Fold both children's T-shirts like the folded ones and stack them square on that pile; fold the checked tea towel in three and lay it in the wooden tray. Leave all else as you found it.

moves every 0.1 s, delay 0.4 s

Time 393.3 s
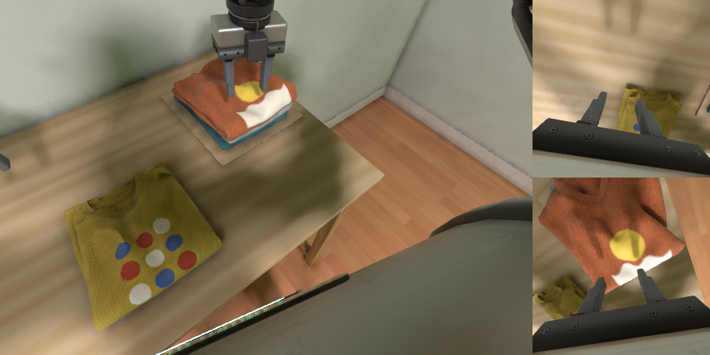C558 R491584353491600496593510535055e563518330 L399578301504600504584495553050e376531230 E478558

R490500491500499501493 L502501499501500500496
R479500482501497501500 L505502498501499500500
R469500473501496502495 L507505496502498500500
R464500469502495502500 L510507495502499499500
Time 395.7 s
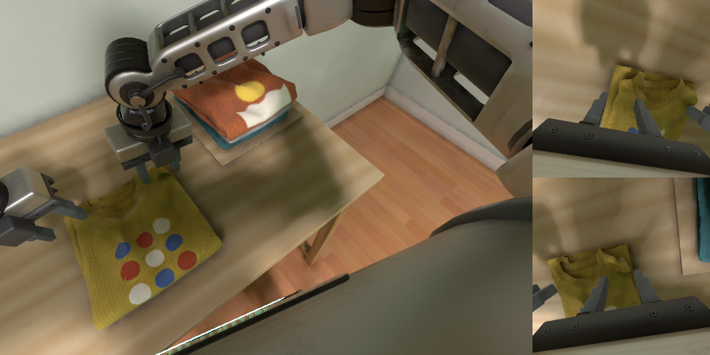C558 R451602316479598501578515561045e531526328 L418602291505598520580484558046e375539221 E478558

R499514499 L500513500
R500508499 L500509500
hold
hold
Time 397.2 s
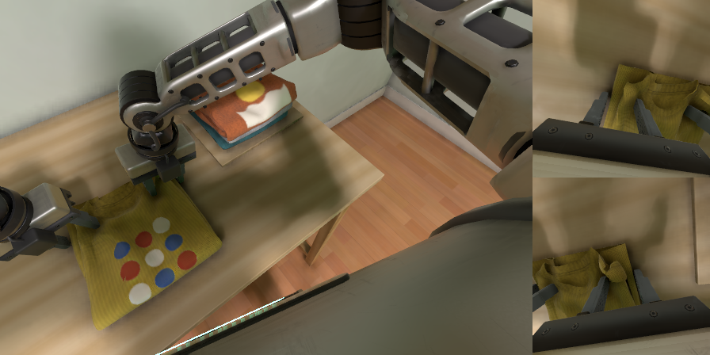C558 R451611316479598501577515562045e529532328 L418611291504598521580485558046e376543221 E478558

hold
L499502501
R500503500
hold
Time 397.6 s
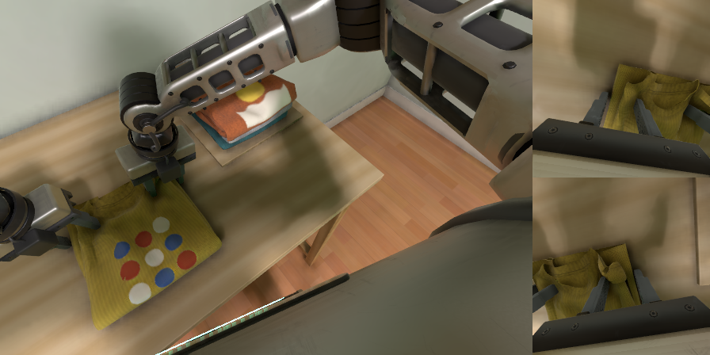C558 R451612316479598501577516562045e528532327 L418611291504598521580485558046e376543221 E478558

hold
R499503500500500500492 L500501501500500500492
R498503499 L502501502
R497503498500500500492 L503501503499499501492
R496503497 L504501503
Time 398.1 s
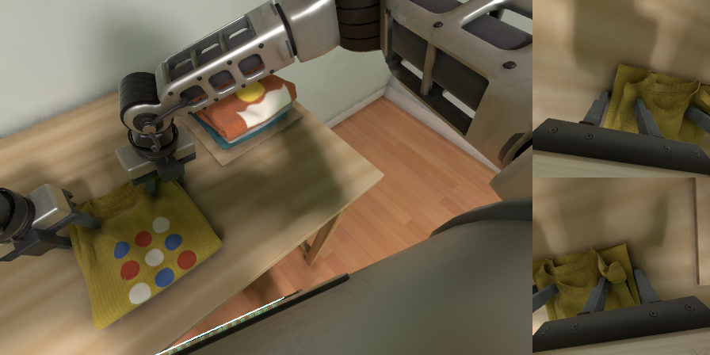C558 R451612316479598501577515562045e528532327 L418612291504598521580485558046e376543221 E478558

R497503497500500499492 L503502503500500500492
hold
hold
hold
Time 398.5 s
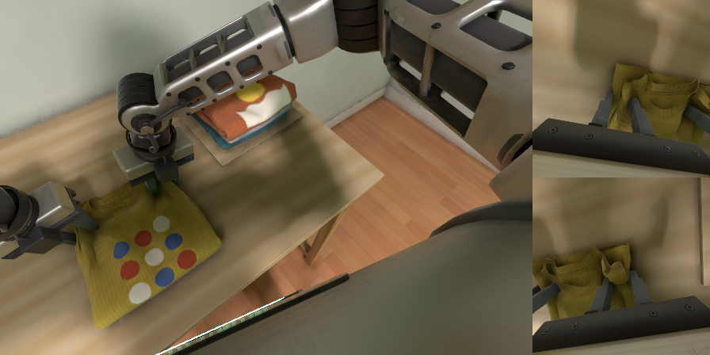C558 R449612315479598501577516562030e528532327 L419611292504598520580485558030e376544223 E478558

hold
R500504499501500500492 L500502501500500500492
R499503499
R499504499500500499493 L501503501499500501493
R499504498 L502503502
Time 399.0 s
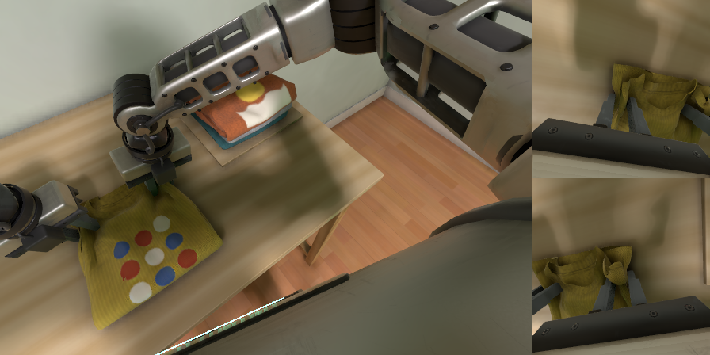C558 R449612315479598501577516562022e527532327 L420611292504598521580484558023e377544223 E478558

R499504498500500499496 L501503502499500500497
hold
hold
L500502500
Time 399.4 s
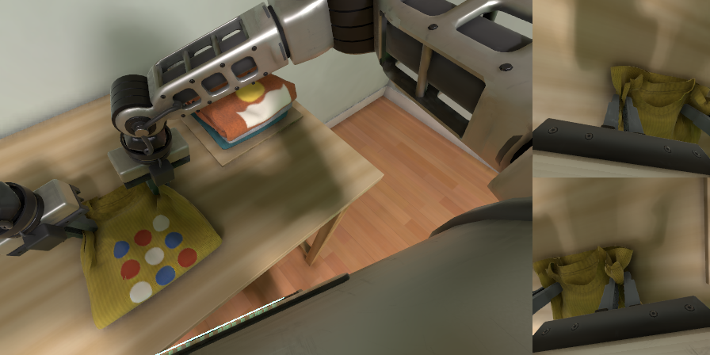C558 R448611314478598501577516562010e526532327 L421611293504598521580485558009e377544224 E478558

R500504500500500499497 L500502500500499500497
hold
R500504499500500500497
hold
R501504500
hold
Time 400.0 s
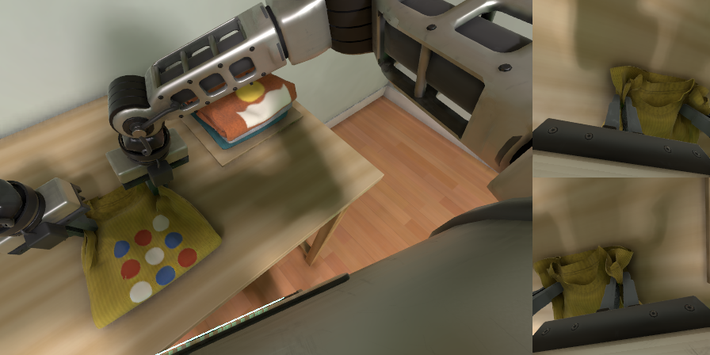C558 R448611314479598501577516562008e526532327 L421611293504598520580485558007e377544225 E478558

hold
R501497500501500500500 L500495501501500501500
R501488501502500502500 L500487501503501502500
R501478502503500504497 L500477502505501502500
R501470503503500505500 L501469503506500502500
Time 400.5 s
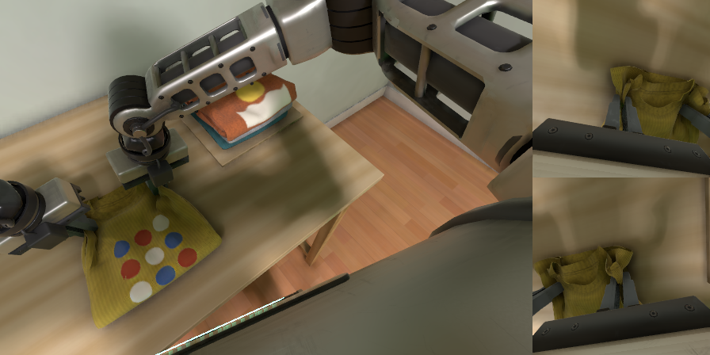C558 R448611314478598501577516562008e526532327 L421611293504598520580484558007e377544225 E478558

R501466503504500505500 L501467504506500502500
R502467504504500504500 L501467504506500503500
R503467505504500504500 L502467504505500503500
R503467505504500504500 L502467504505500503500
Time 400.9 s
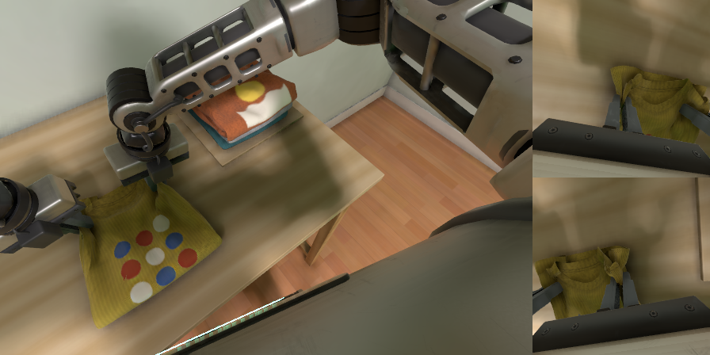C558 R448608314477597503577516562007e528529327 L421607293503597523581484557006e376543223 E478558

R503467505505500503500 L503468505505500503500
R503468505505500503500e510479499 L503468506505500504500e500489508
R503468506504500504500e512479499 L504468507504500504500e500488512
R504469507504499504500 L505469507504500503500
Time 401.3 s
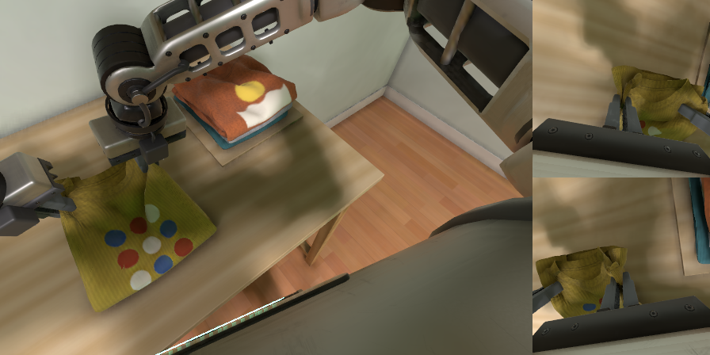C558 R449592316469595510575518563007e533521329 L422591295498595533581482556006e375539222 E478558

R504474506504499503500 L505474506504500503500
R503481504503500502500 L504481505503500502500
R501490503 L501490503
R500497501
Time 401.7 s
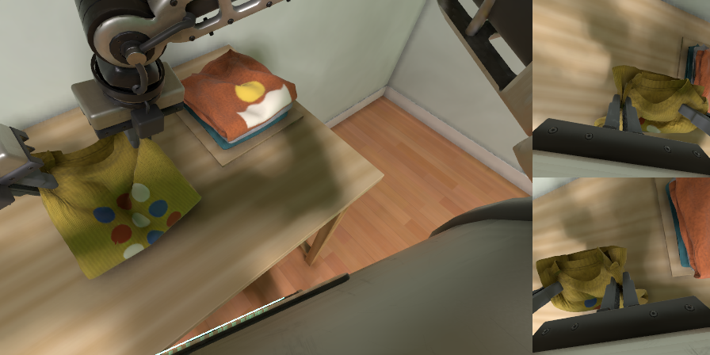C558 R450578318464592516574518564007e538513329 L423577297493592539582483554006e375534226 E478558

L500500500
hold
hold
hold
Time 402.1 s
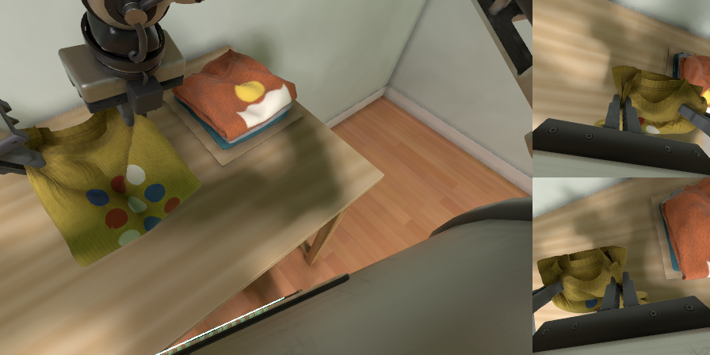C558 R452569320461590520574517565007e542508329 L424569300491590543583483554006e376532230 E478558

hold
hold
hold
hold
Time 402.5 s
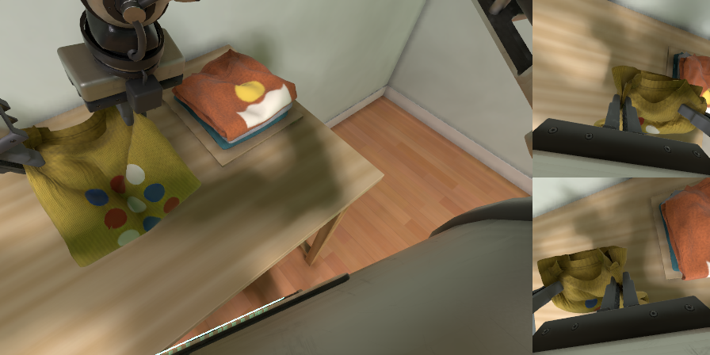C558 R452569320461590520574517565007e542508329 L424569300491590543583483554006e376532230 E478558

hold
hold
hold
hold
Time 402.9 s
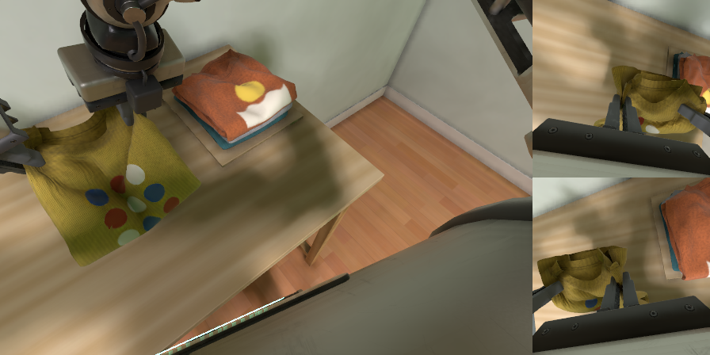C558 R452569320461590520574517565007e542508329 L424569300491590543583483554006e376532230 E478558

hold
hold
hold
hold
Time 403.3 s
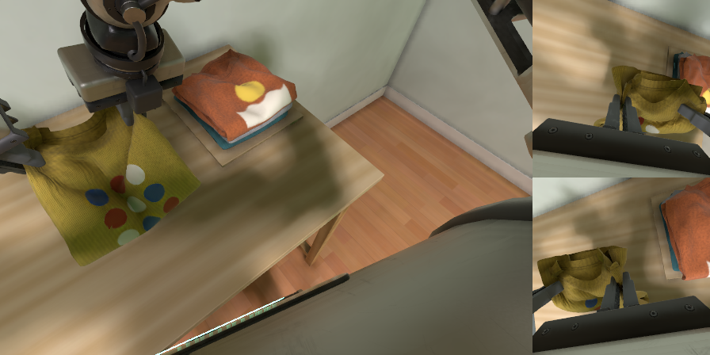C558 R452569320461590520574517565007e542508329 L424569300491590543583483554006e376532230 E478558

hold
hold
hold
hold
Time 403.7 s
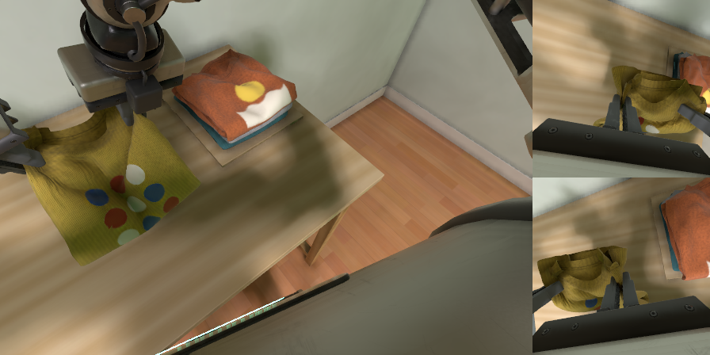C558 R452569320461590520574517565007e542508329 L424569300491590543583483554006e376532230 E478558

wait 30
R501490501501500501500 L501490501501500501500
R502479503502499501500 L502479503502500501500
R504469505502499502500 L505470505503500502500
R506464508503499502500 L506465507503500502500
R509464510503499503500 L509465509503500502500
R511468511503499503500 L511468510503499502500
R512474512503499503500 L513474512503499503500e508485524
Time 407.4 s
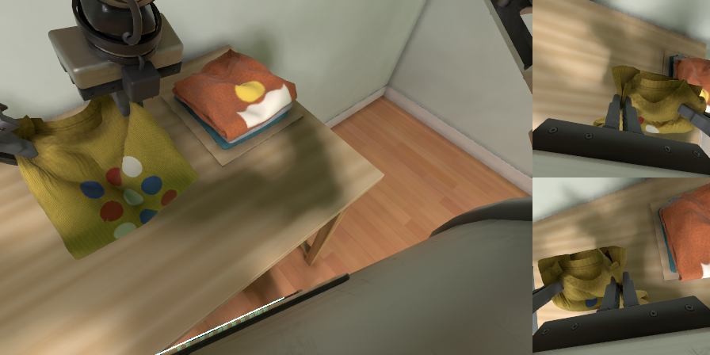C558 R452563321460589521573517566007e543506328 L425563300490589545583483553006e376530231 E478558

R512478513503499502500 L514479513503500503500e510484523
R516483514503499502500 L517484514503500502500
R519487516503500502500e526498497 L520487515504499502500
R524489518503500503500e530499496 L525488517504499502500e518482527
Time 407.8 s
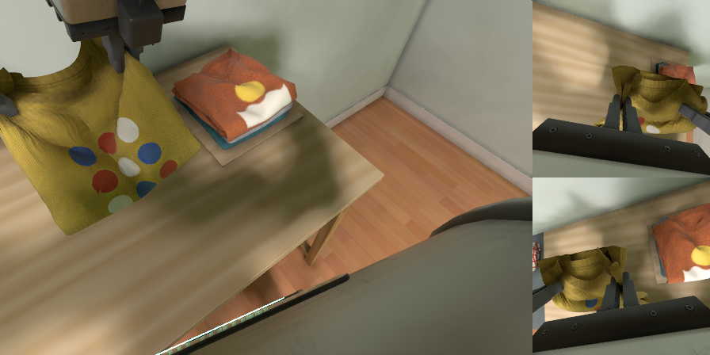C558 R456549325456586525572517568007e550501327 L429549304486586549583483553006e378525240 E478558

R527490520503499502500 L528490519503499502500e521478528
R530493521503499502500 L530492521503500502500e524480528
R530495522502499502500 L531495521503500502500e527478526
R529497521502499502500 L530497520e527483524
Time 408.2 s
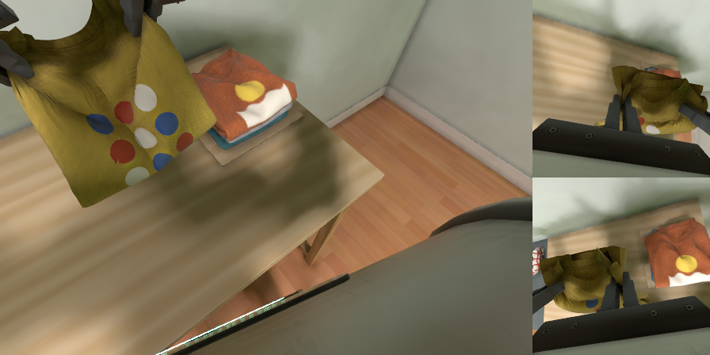C558 R463542332453584529571516569007e559499326 L437542310483583552583484553006e384519251 E478558

R528498520 L528498520502500501500e526490523
R527500520 L527500520e526495522
R527501520 L527500519
R527501520 L528501519500500500500
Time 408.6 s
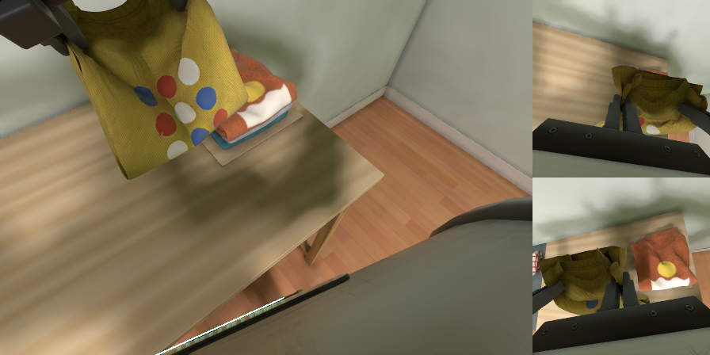C558 R476539341450581531569516570007e574502324 L450539319479581556583485553006e393510262 E478558

R527501520501500500500 L528501520
R528502520 L528502520501500500500
R528503520 L527503519
R527504520500499501500 L527504520501500500500
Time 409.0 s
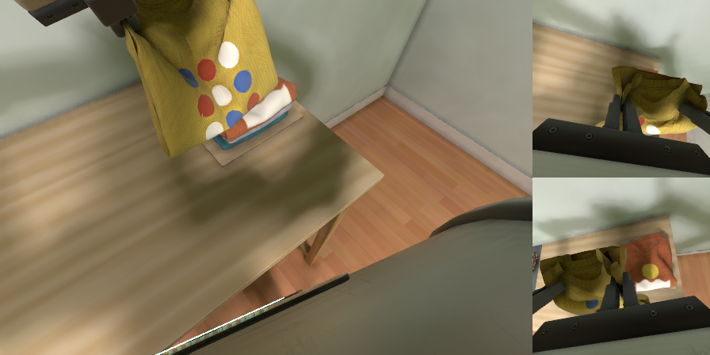C558 R488539349449580531569516571007e585506320 L462539328479580556583485553006e405506272 E478558

R526505520 L527505520
R523505517 L523505516
R517504513501500500500 L516504512
R508502507 L508502506
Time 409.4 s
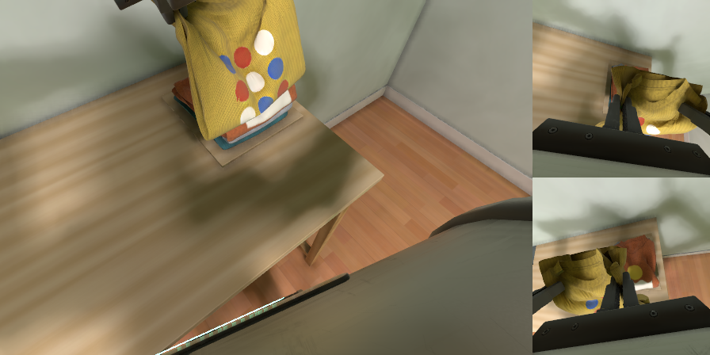C558 R500540358449580532569515571007e593511317 L474540337478579557583485554006e417506280 E478558

R502501502 L503501502
hold
R500500499
hold
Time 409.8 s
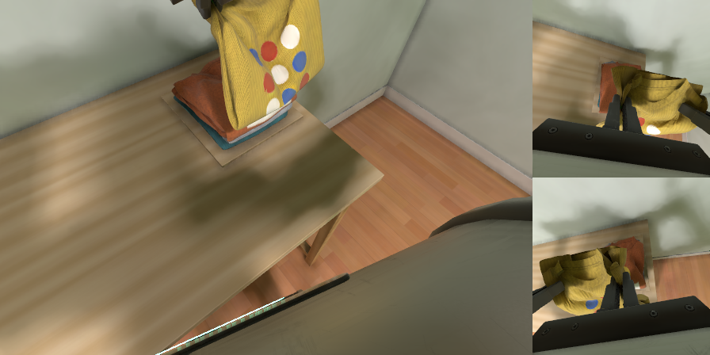C558 R509542365448579532568516572007e598514313 L482542343478579557583485554006e428507284 E478558

hold
hold
hold
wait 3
R497504503 L497504503500499500500
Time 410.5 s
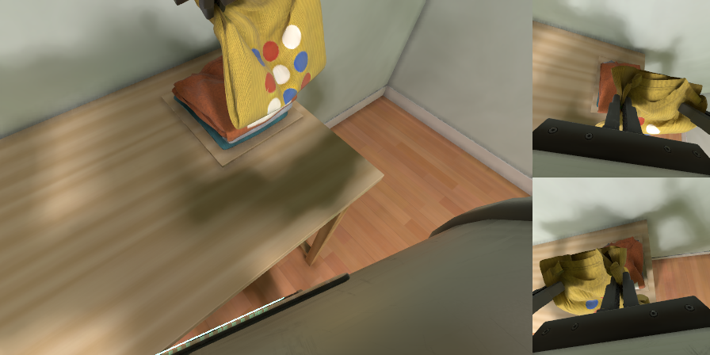C558 R509542365448579532568515571007e599515313 L483542343478579557583484553006e429507284 E478558

R493509506 L493508506
R490514509499500499500 L490514509
R489517511 L489517511499500500500
R490519511 L489520511
R491520510499500500500e490500507 L490520510499500499500
R492522508499499499500e491500506 L492522508
R493522508e492505506 L493522508499500499500
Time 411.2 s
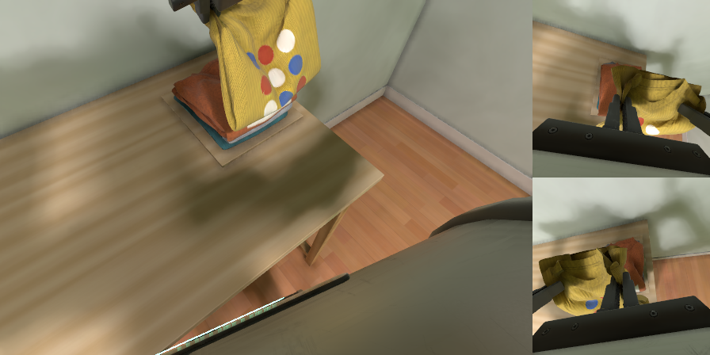C558 R506546367449580532568515571007e596515315 L480545345478579557583484554006e427509284 E478558

R494523508499500499500 L494522508499500499500
R494521508498500499500 L494521508499500498500
R492519509497500498500 L492520509498500498500
R491517511497500497500 L490517511496500497500
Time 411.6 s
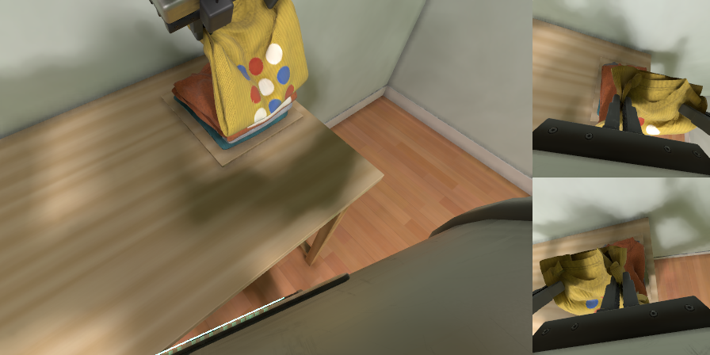C558 R502554371449581531568516571007e592516318 L476554350478580555582485554006e425514284 E478558

R488515514496500497500 L489515514496500497500
R487514515496500497500 L487513515496500497500
R488510514497500497500 L489511514497500497500
R492506511498500498500 L491506511498500498500
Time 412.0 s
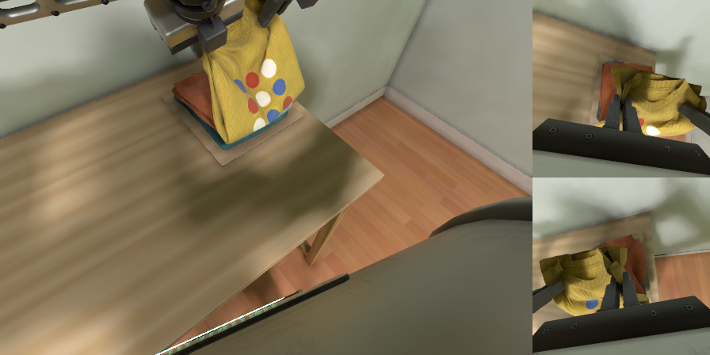C558 R499564375451583528569516571007e587519322 L473564353480582553582484555006e423519285 E478558

R496502506 L495503506499500499500
hold
hold
hold
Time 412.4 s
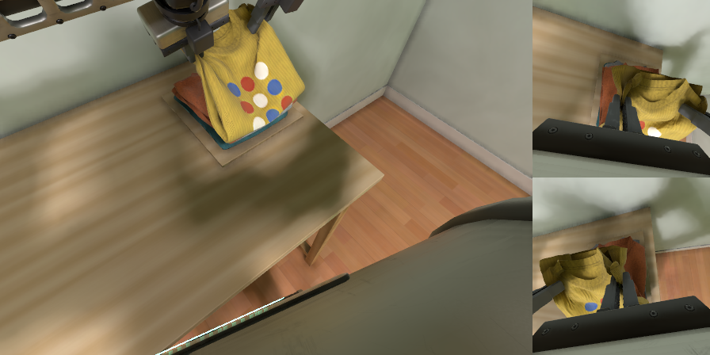C558 R494570381455586524569517570007e578520326 L468569360484586548581484556006e423523285 E478558

hold
hold
hold
R499500500
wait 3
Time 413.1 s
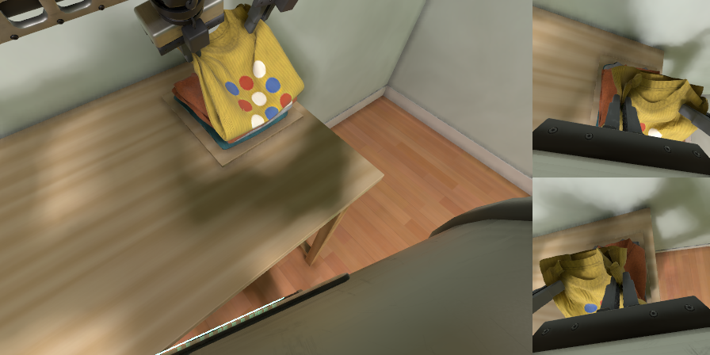C558 R493570383456587523570517570007e575520327 L466570361484587548581484556006e423524285 E478558

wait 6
R498503503499500499500 L498503502499500499500
R496507505498500498500 L496507505498500498500
R493511508497500497500 L494511508496500497500
R492514510497500496500 L493513509495500497500
R492515510496500495500 L492515509495500497500
R492516508496500495500 L493516509496500497500
R493516508496501496500 L494517508496500496500
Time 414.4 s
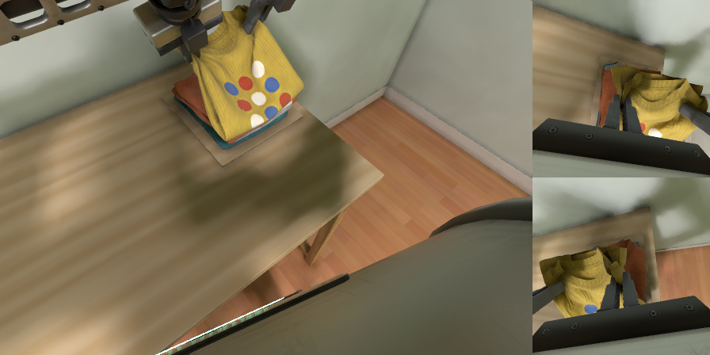C558 R492572384457588522570517569007e573521328 L466572362486587546581483557006e423524285 E478558

R495517507496501496500 L494517507495499496500
R495518507496500496500 L494517506495499496500
R495518506496500496500 L496518505496500496500
R496515505497500497500 L496515505497500497500
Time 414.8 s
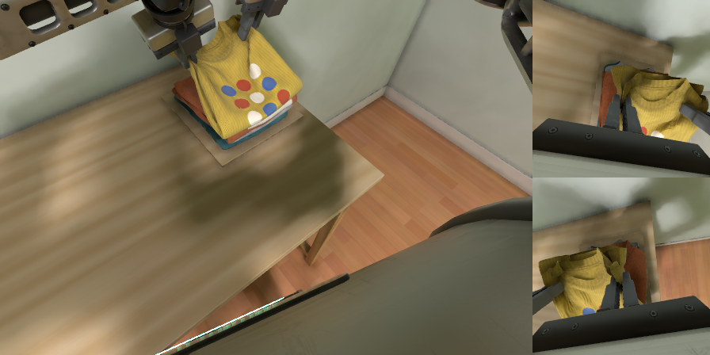C558 R488578388463591517571516568007e562523330 L463578366490591540580484558006e426528286 E478558

R498511503498500498500 L498512503498500498500
R499506502499500499500 L499506501499500499500
hold
hold
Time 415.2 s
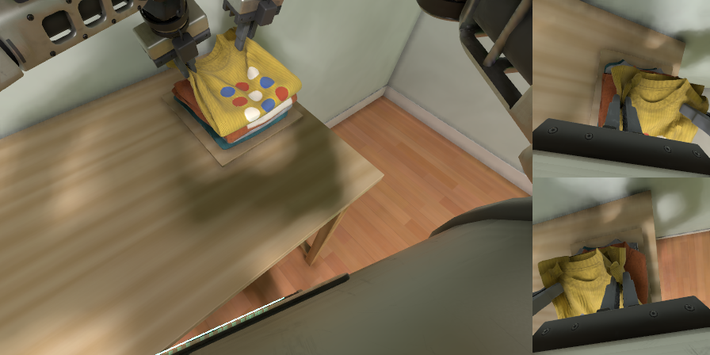C558 R486585390468594512573516567007e552527331 L460584368494594534579483559006e429532287 E478558

L500500500500500500500
hold
hold
hold
